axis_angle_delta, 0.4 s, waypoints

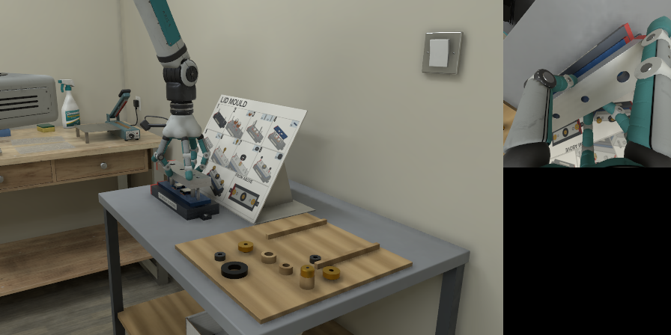R 570 -52 94, -1 0 -100, 89 -45 0, 56, tips 0 -38 146, 110 -37 131, 19 30 146, -19 30 146, -111 -36 131. Base. Camera -347 -787 413, 84 48 -26, 50 -87 1

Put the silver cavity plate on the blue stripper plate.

position: 0.0 0.0 -0.8; gripper: 4.2; thumb: 0.0 2.6 -1.2; index: 0.0 0.0 0.0; middle: -0.8 -1.9 -0.8; ring: 0.8 -1.9 -0.8; little: 0.0 0.0 0.0
base: 0.0 0.0 0.0
